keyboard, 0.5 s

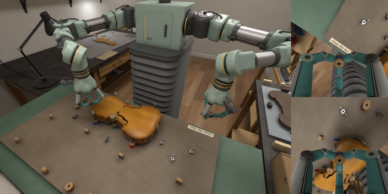R -256 440 508, 0 100 1, 52 -1 86, 20, tips 0 -18 131, 16 9 131, -15 9 131. L 273 440 429, 0 100 0, -80 0 -60, 20, tips 0 18 131, 16 -10 131, -15 -9 132. Base. Camera 1392, 0 62 78, 100 0 0

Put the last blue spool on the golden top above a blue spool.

R> d1 s5 x14 L> x15
